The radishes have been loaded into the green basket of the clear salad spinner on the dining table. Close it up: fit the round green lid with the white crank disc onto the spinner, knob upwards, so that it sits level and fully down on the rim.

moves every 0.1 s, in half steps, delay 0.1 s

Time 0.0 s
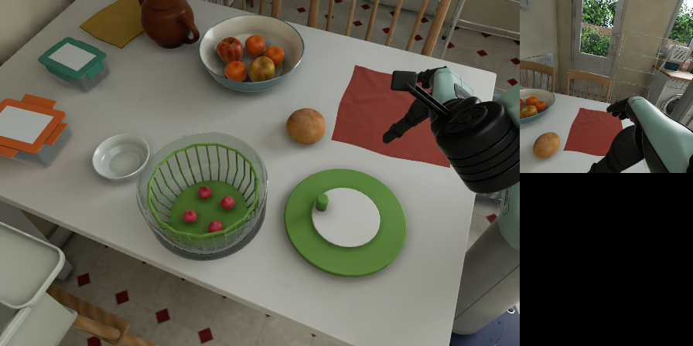C555 R557627372472584546554475580096t515488623i521606624m504606625r487607622l472604602e634540353

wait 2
Ri501500500r500489501l500498501
Ri502500500m501500500r500458494l502476507
Rm502500500r502436467l506446496
Rm502500500r503447447l507438468
Ri501500500r502475452l504460454
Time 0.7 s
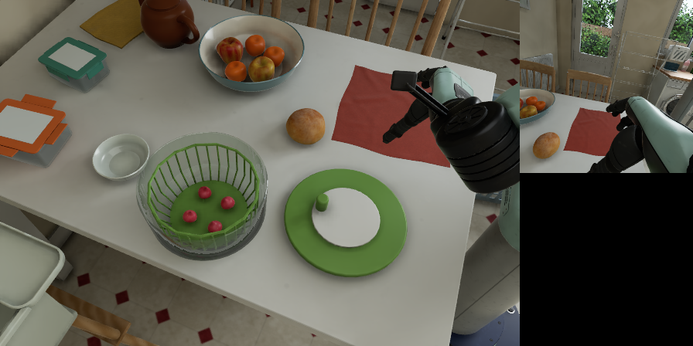C555 R557627372472584546554475580096t515488623i523605624m505606625r488565615l474579609e634540353

hold
Rl501500483
Rt500501500i500499500m500499500r500500498l501500495
R498502500500496500500t500512501i500485501m500488500l501500497
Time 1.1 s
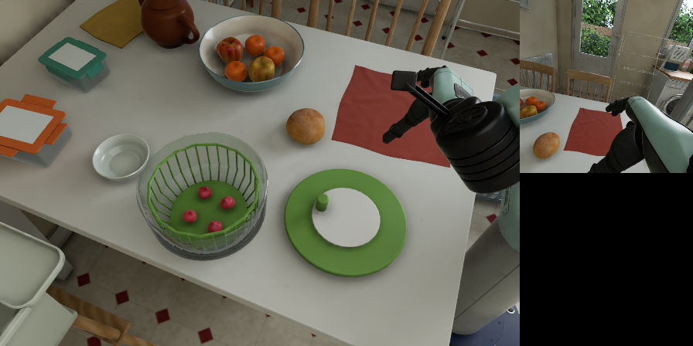C555 R557627372472584546554474580096t515488623i524605624m506606625r490540567l478539563e634540353

R496504498498492500500
R492508499496482500500t500514501i500487500m500488500
R486512497494472499500t500512500i500489500m500488500l500500499
R480518498492462499500t500513500i500488500m500488500
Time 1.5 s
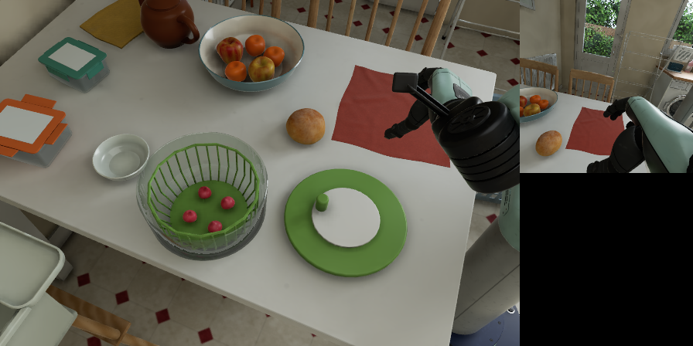C555 R557627372470585544551475583077t515500624i524590625m506595625r490540567l479539560e635540353

R473524494492456499500t500513500i500489500m500488500
R469530495492452499500t500505500i500495500m500495500
R465534493492450499500t500503500i500498500m500495500
R463536493490450499500t500498500m500499500
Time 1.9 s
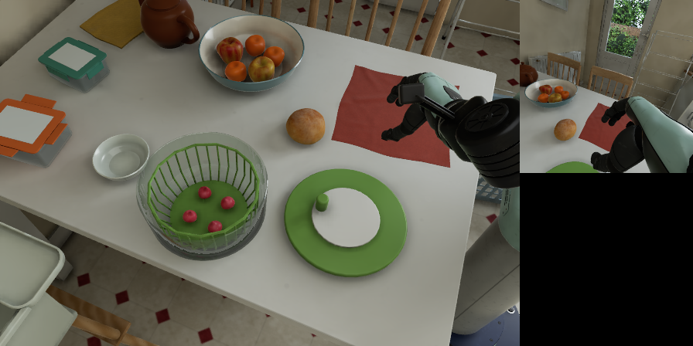C555 R552631371462587532529479593051t515514624i524578625m506581625r490540566l478539560e639539355

R463538493490450499500t500510499i500494499m500494499r500501498l501500499
R465538493490452499500t500501500i500499500m500499500r500501500l501500500
R465538495490452499500t501513498i500494499m500493498r500500498l500500499
R465540495490450499500t500498500i500503500m501500500r500500501l500500501
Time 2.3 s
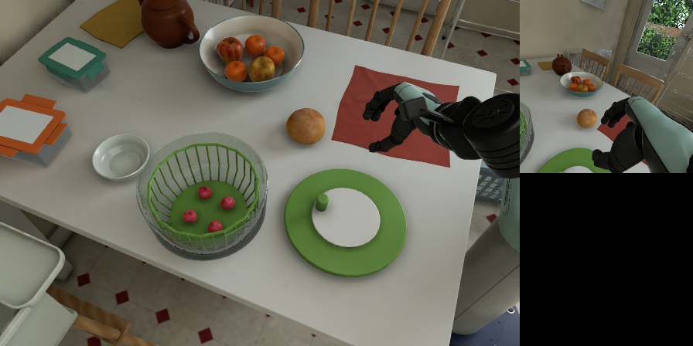C555 R546638369456589515501484599042t515519624i524575625m506577625r490540565l479539559e642539356

R465542495490450499500i500502500
R468544497490450501500m500503501r500500501
R470546497490452501500
R470546497490452499500
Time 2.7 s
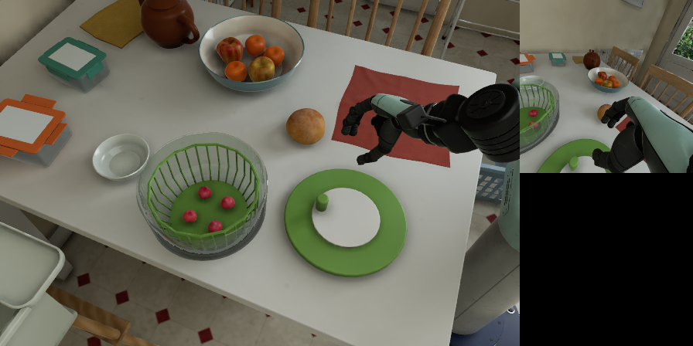C555 R540645367455589497473490596044t515518624i524577625m507577625r490540566l479539560e642539356

R470548497490452499500
R474546498490454499500
R480544498492458499500
R484540499492462499500e460506521
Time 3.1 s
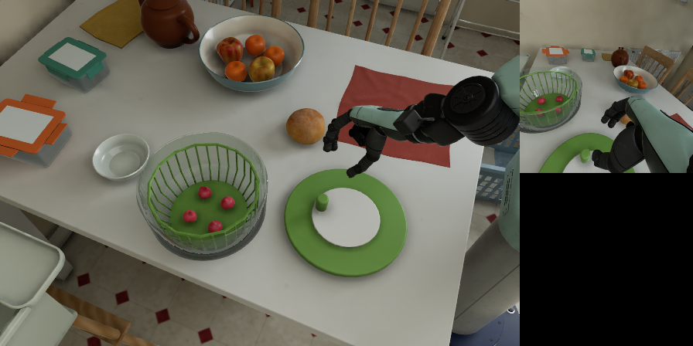C555 R534652366459589480447495585045t515517624i524577625m506577625r490540566l479539560e637539356

R486538499494466499500e459508542
R486536501492466499500
R486532499492466499500
R488532499492466499500e467516589
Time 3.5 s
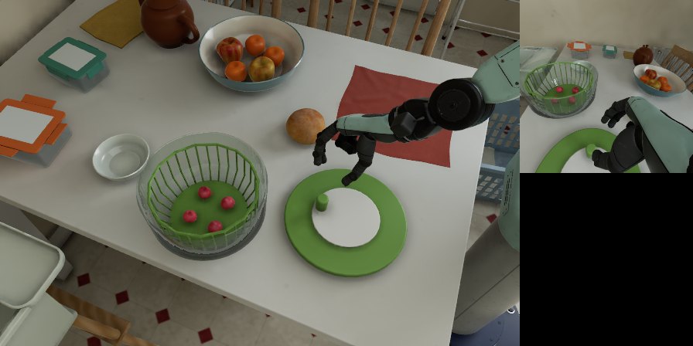C555 R532659365465588468430498572045t515517624i524577625m506577625r490540566l479539560e630540362

R488532499492464499500e471522603
R488530499492460501500e474532625
R488530501492458501500e485546652
R490528501490456501500e494562671
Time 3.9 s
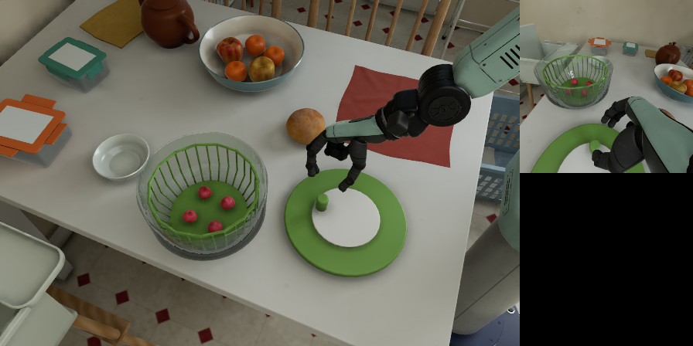C555 R530665365474587458417502556045t515517624i524577625m506577625r490540566l479539560e624544378

R490522501490456501500e505578680
R490516503492458501500
R492512503494466501500
R496508502496476500500
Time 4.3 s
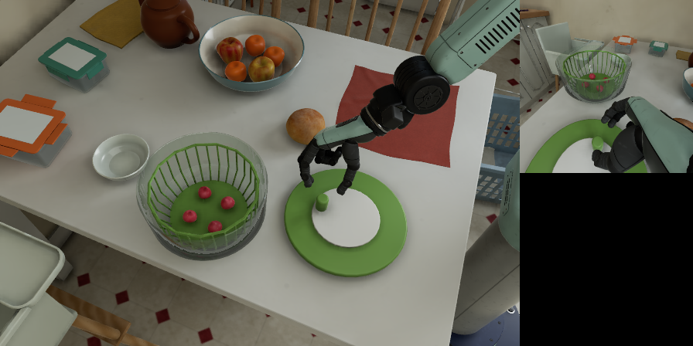C555 R529669364486585448406505533045t515517624i524577625m506577625r490540566l479539560e624555406

R498506502
hold
hold
R500500500498500500500
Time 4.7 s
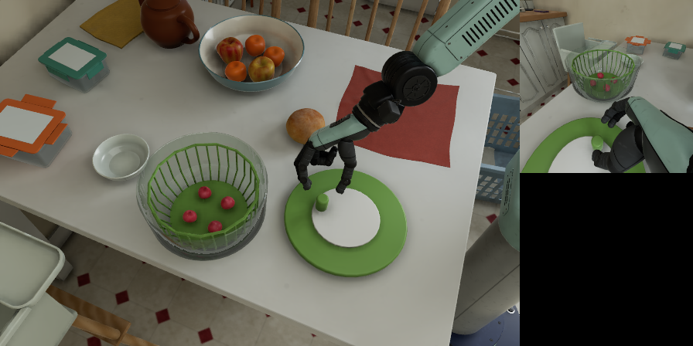C555 R529670365492584446403505523045t515517624i524577625m506577625r490540566l479539560e625563417

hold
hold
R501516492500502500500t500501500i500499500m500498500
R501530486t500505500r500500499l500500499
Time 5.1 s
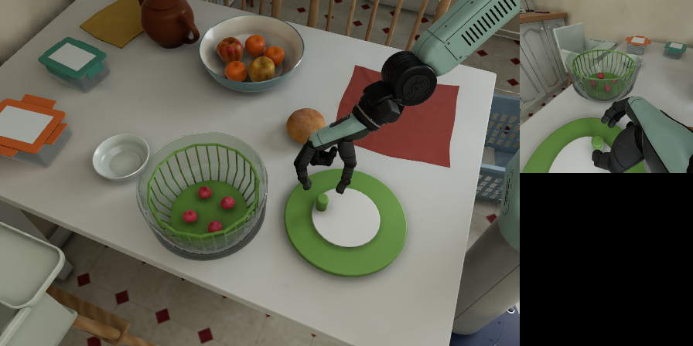C555 R529670365492583445403505523045t515517624i524577625m506577625r490540566l479539560e626563417

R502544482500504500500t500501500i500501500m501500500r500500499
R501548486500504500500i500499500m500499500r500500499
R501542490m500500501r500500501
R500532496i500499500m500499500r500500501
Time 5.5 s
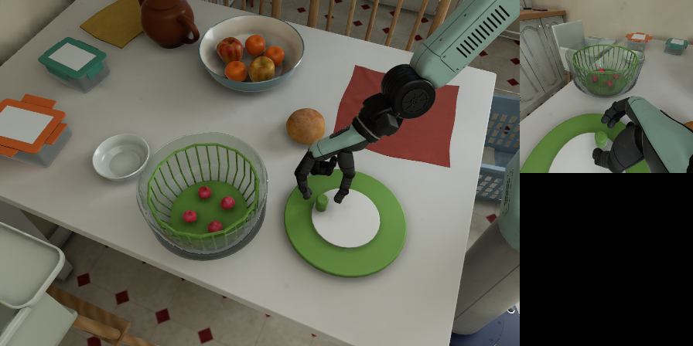C555 R529676362491583445403505524043t515519624i524577625m507576625r490540565l478539559e620564415

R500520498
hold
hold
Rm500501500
